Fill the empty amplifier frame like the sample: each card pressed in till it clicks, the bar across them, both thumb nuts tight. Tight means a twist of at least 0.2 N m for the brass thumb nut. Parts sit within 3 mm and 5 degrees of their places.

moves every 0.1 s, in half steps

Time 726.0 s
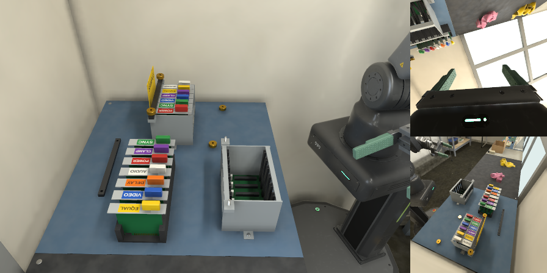C540 R571589335407523472522476405110e621491383

R498500502
R498504502e500506500
R500518500e500520500
R500536500e500536498
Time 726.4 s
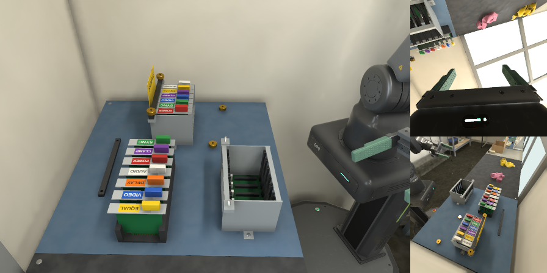C540 R571592335407523472522476405110e621492383

R498548502e501544494
R498550502e500546490
R498546502e500544492
R498536500e499540506
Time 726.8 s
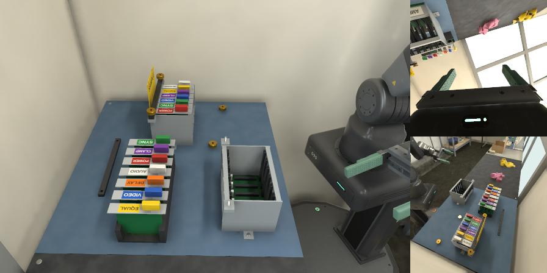C540 R571602335407523472522476405110e621502381

R498520502e500528518
R500506502e499512515
hold
hold
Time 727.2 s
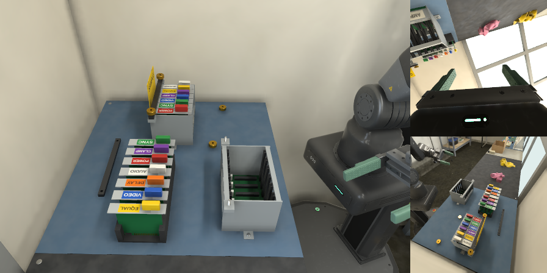C540 R571604335407523472522476405110e621506383

hold
R496500503500502500460
R485500509495510497460
R471502518488520492460
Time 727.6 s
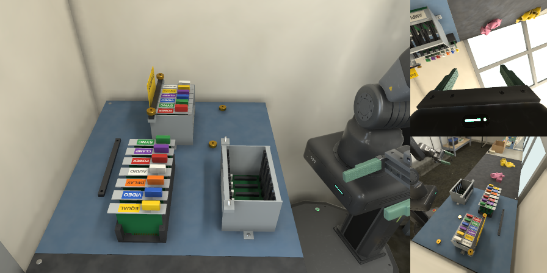C540 R569604336406524476517474405089e620506383

R453504530481532487460
R440504538476542484460
R435504544474548483468
R435504544472550483500
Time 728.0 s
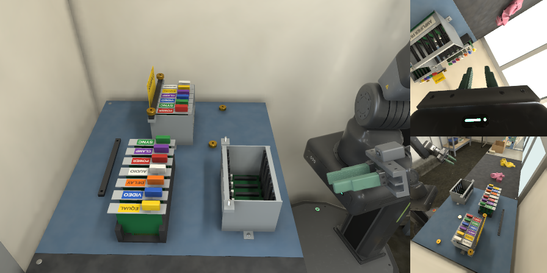C540 R556605344406533501484457411028e617505385

R435506544472552483500
R437506541470550484500
R437504541469550486500
R437504541469550488500
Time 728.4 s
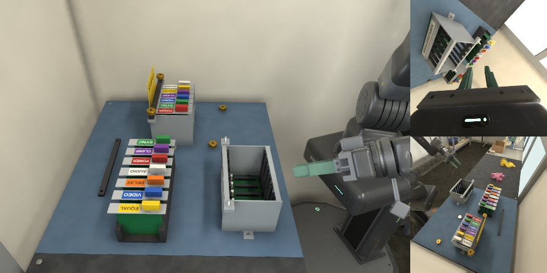C540 R543606353416547526449444435028e611505386

R438506539469550488500
R440506538467548488500
R440506538465548491500
R440504536466548493500
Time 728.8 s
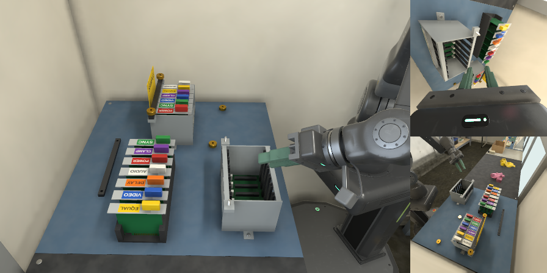C540 R530608361433562541427437473028e606505388

R440504535466548493500
R440506535464548495500
R440506535465546497500
R439504533465546497500
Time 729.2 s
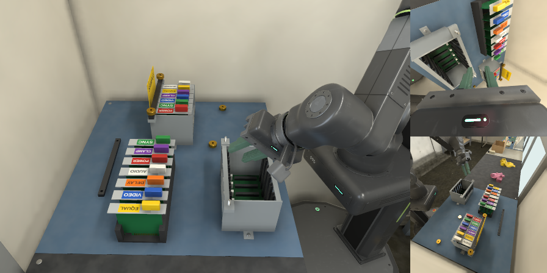C540 R518609367448574544422439512028e599506389

R439504531463546499500
R439504531463546499500
R439504531464546501500
R438502529462546504500
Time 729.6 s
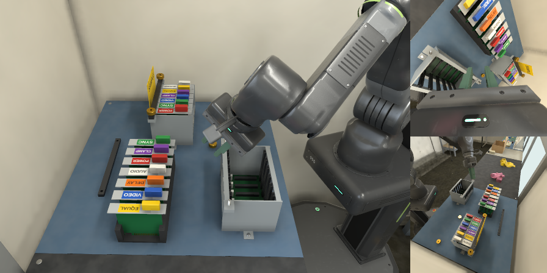C540 R503610374465587535436450558028e591508390

R438502529462546504500
R436502529462544505500
R434502527463544507500
R434502527463544507500
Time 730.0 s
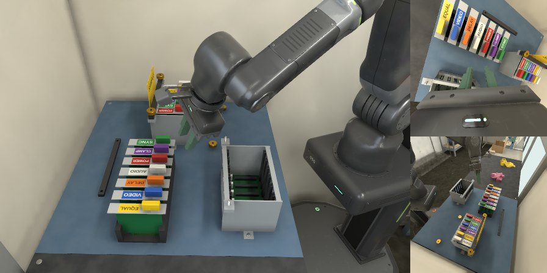C540 R488611380471593520462469587028e582510393

R434502527463544509500
R434508527463544509500
R438526527465542509500
R444544524469538508500
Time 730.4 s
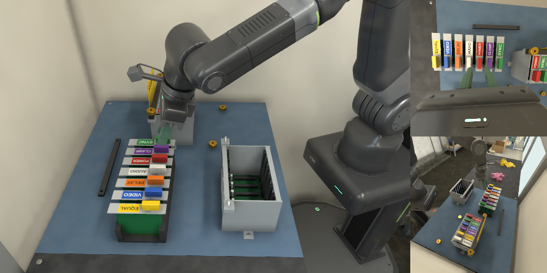C540 R474615386469595504494493600028e573513396

R464548515479524506500
R487542507491510504500
R500528502
R504514499
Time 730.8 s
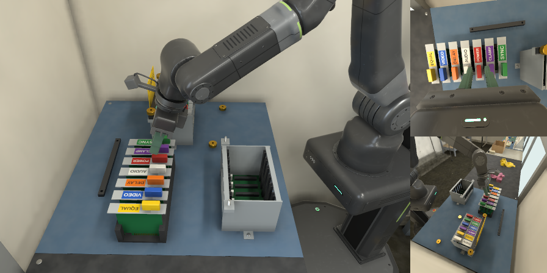C540 R471623387467594501502500600028e567516396

hold
R502500500
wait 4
R502498502
R504498501
hold
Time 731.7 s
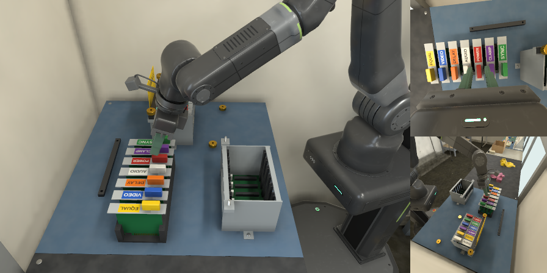C540 R471624388467594501502500600028e566516396

hold
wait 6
R502508502
R502520502
R502532500
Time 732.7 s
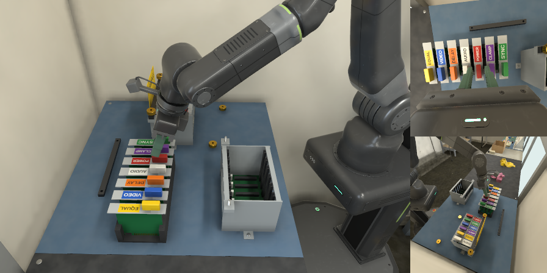C540 R471625388467594501502500600028e565517395

R502534500
R504530499
R502524502
R502514500
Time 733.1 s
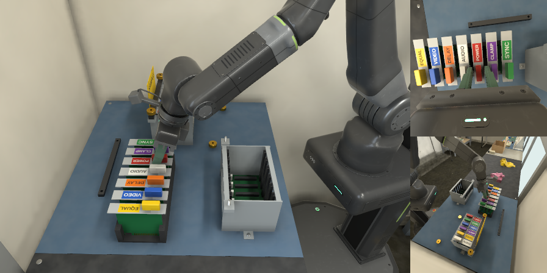C540 R471633387467594501502500600028e562519394

hold
hold
R502498502500500500472
hold
hold
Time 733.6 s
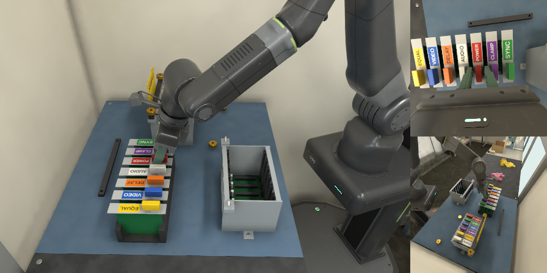C540 R471633387467594501502500600028e562519394

hold
hold
hold
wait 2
R502478500
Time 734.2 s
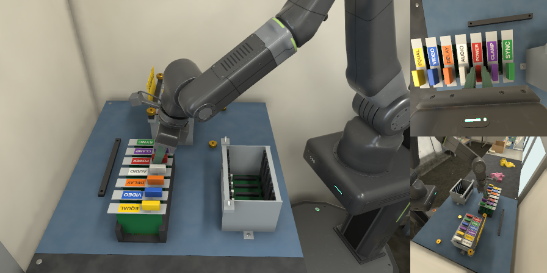C540 R471633387467594501502500600012e562519394

R502456500
R502426500
R502404500
R510392498
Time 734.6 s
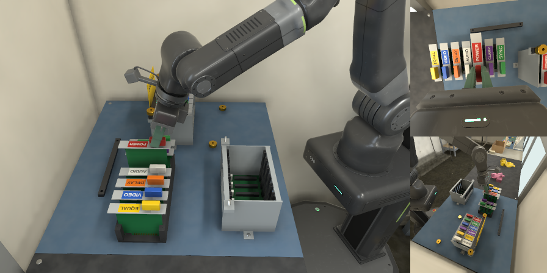C540 R471619387467594501502500600012e569515396

R521396492
R543410481
R566426471
R585450465500500502500
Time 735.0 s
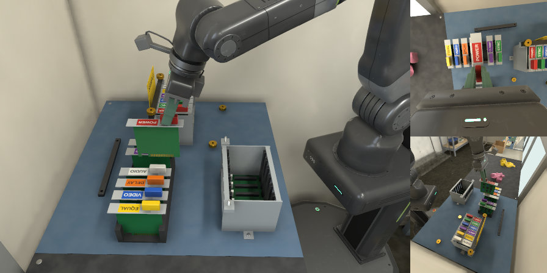C540 R480600384467594501502500600012e583508399

R594474459
R598490458498500502500
R600496458498500502500
R602498457500500502500
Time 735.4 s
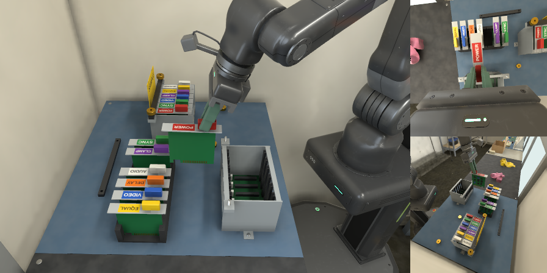C540 R503596373464593501502500600012e600503402

R599498456500500502500
R599500456
R598500458498500502500
R594506459
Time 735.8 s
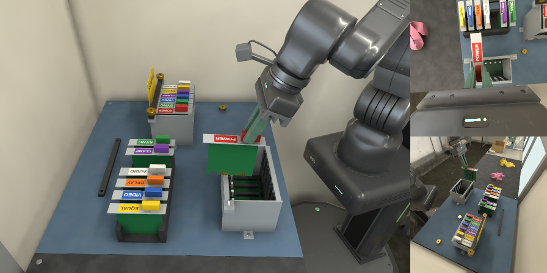C540 R522596365463593501502500600012e613502409

R586512462
R556524475500500500500
R526530489
R507524496
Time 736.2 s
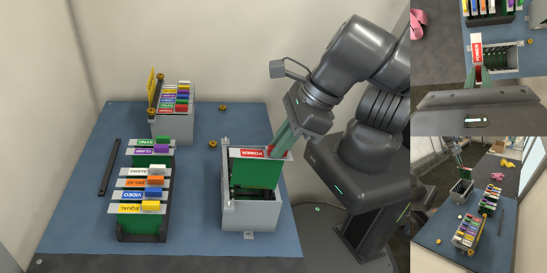C540 R535601359462593501502500600012e617501411

R500514500
hold
hold
R500498500
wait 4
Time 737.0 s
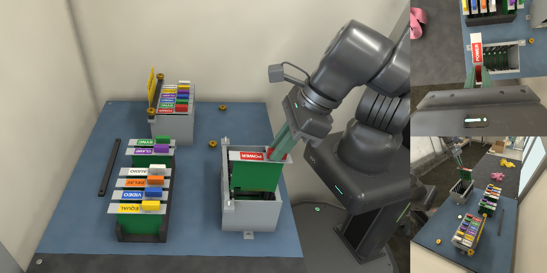C540 R534603359462593501502500600012e616502410

R498500500
hold
hold
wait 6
R502504502500500502500
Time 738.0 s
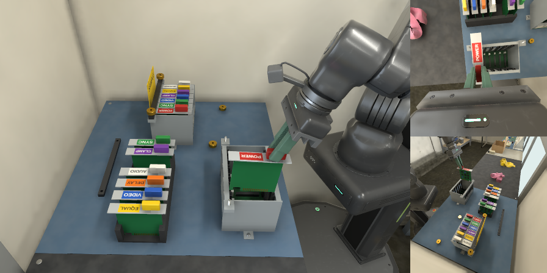C540 R534603359462593501502500600012e616502410

R505510503501498504500
R505514503
R502512502
R502510502
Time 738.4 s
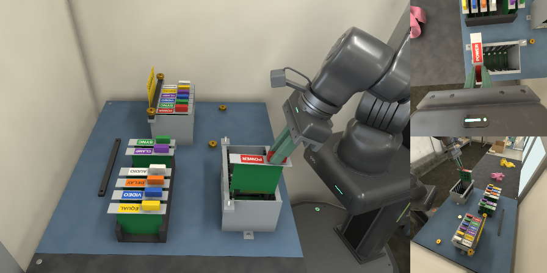C540 R535605360461592501501500600012e615502410

R504508501
R502510502500502498500
R496516501499500496500
R492526502500500492500
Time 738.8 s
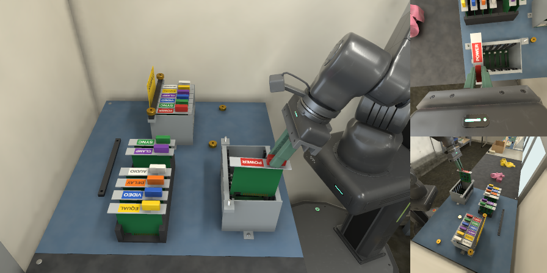C540 R535608360462592501502500600012e614502408

R492536500500500492500
R494548501
R498558500
R502562502
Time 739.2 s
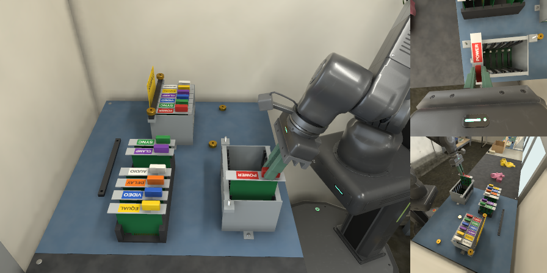C540 R534616360465594501502500600012e608503401

R502558500
R500546500
R500534502
R500526502
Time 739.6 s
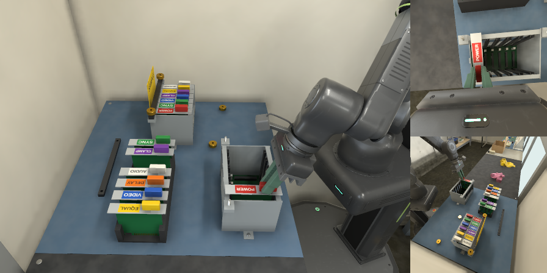C540 R534628359466594501502500600012e602504394

R500526502
R502526502
R502530502
R502526502
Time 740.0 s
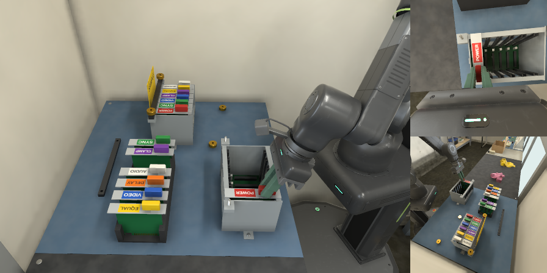C540 R533631359465594501502500600012e601505392

hold
hold
R501514504
R501504504502500498510
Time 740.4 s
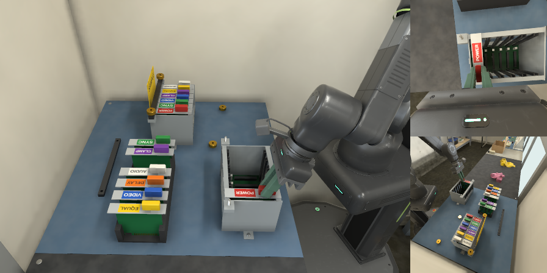C540 R533631359464593501502500600012e601505393

R502502502501500496507
R502500502
hold
R500500502500500498500
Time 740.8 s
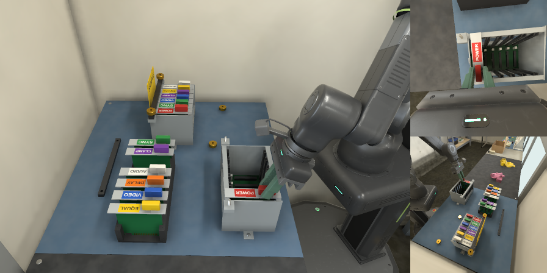C540 R534631359465594501502500600019e601505393

hold
hold
hold
hold
hold
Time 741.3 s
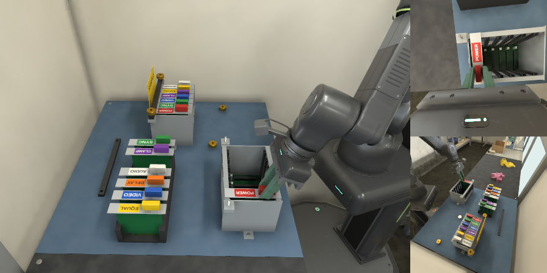C540 R534631360466594501502500600019e601505393

R502480500
R496460503500500500509
R477448519
R454448536
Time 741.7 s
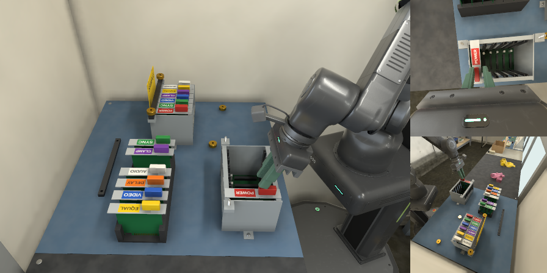C540 R532624361466594501502500600019e604503398

R433464550
R420486559
R415498564
R413500564500500500500
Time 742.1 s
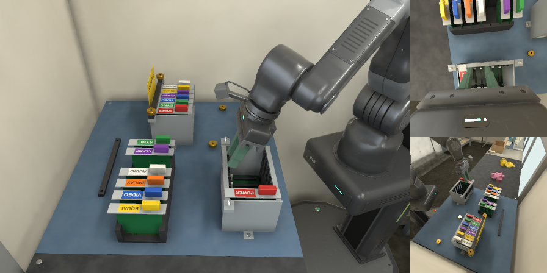C540 R516619373466594500502500600028e600504400

R413500564
R413502564
R415502564502500500500
R415500564
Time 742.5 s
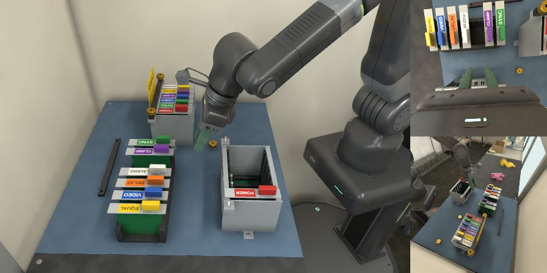C540 R497619386467594500501500600028e587507400

R415500566
R417500564500502500500
R420504561
R427510555500500500500
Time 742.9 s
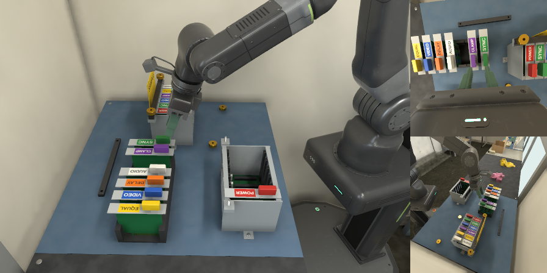C540 R477620402468595500502500600028e574512402

R451518538
R477524519
R495518505
R502510500
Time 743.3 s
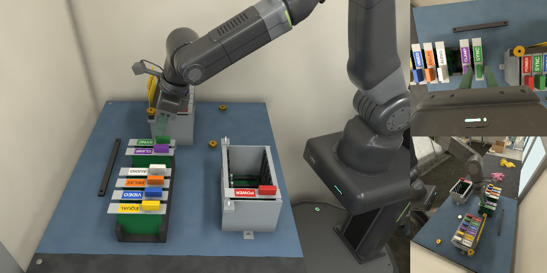C540 R471625406468595500502500600028e566515403

R502504500
hold
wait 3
R504498497
hold
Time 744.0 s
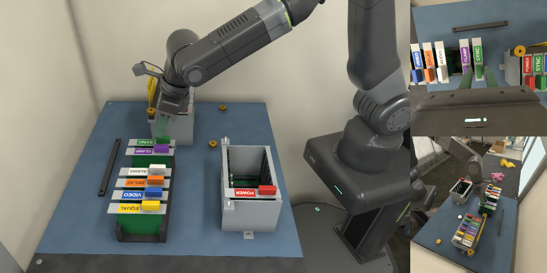C540 R472625405468595500502500600028e566515403

R504498499
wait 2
R502498500
R502500500
R502514500
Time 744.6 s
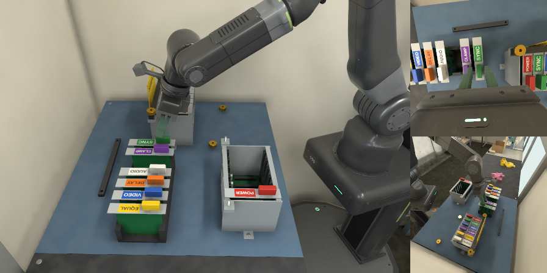C540 R472625405468595500502500600028e566515403

R502530500
R502538500
R502534502
R504520501
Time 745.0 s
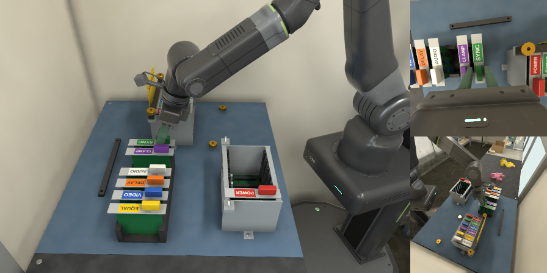C540 R472632405468595500502500600028e562518402

hold
hold
R500498500500500500472
hold
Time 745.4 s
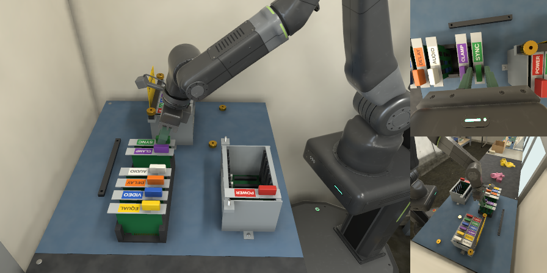C540 R472633405468595500502500600028e562518402

R502500500
hold
hold
hold
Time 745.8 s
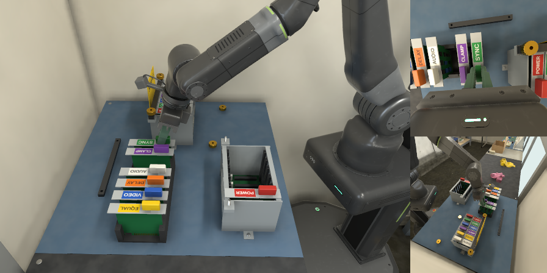C540 R472633405468595500502500600012e561518402

hold
hold
R502478500
R502452500
R502420500
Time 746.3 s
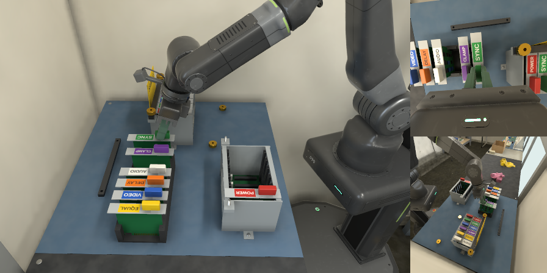C540 R472629405468595500502500600012e564516403

R504400499
R511390494
R524394487500500502500
R547410472
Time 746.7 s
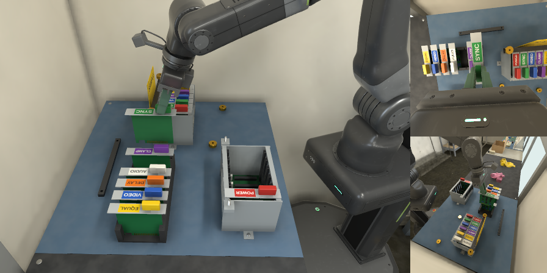C540 R475605403467594500502500600012e576510404

R569428460500500502500
R584456449500500502500
R593478445500500502500
R596492442
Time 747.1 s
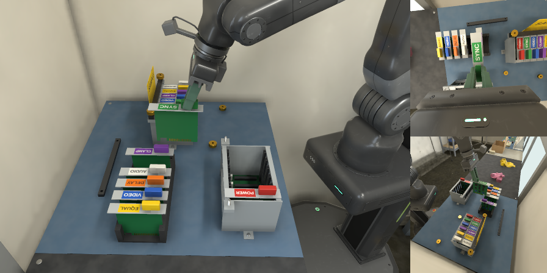C540 R493596392466594501502500600012e595504405

R596496442498500502500
R596500442
R596500442
R596498442500500502500
